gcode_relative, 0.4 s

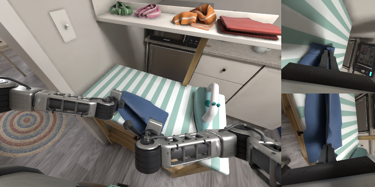R 317 -9 912, 68 -6 -73, 70 -23 67, 3. L 459 180 904, 77 7 -64, 63 -21 74, 5. Base. Head 9 49. Camera 117 12 1353, 65 10 -75, 15 -99 0

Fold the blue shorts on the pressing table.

T1 G91 G1 X-12.1 Y3.8 Z-12.8 A-0.8 B-1.8 C0.5 S1.7
T2 G91 G1 X-7.1 Y2.3 Z-6.8 A-1.5 B-2.2 C0.0 S6.9
